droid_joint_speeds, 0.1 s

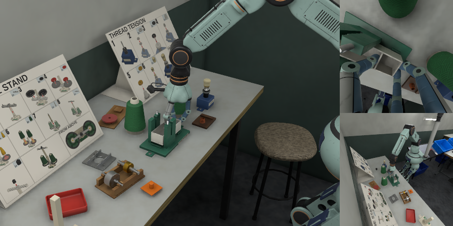R joints -25 45 85 -7 42 118, 515 242 50, 4 0 -100, 3 -100 1, 32, tips 0 -49 147, 9 7 149, -9 7 149. Torso joints 277. Base. Camera -98 1276 808, 45 -73 -52, -84 -54 3

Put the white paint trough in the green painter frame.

[0.00, 0.02, -0.01, 0.00, -0.01, 0.00, 0.88, 0.000, 0.000, 0.000, 0.000, 0.000, 0.000, 0.000, 0.000, 0.000, 0.000, 0.000, 0.000, 0.00]
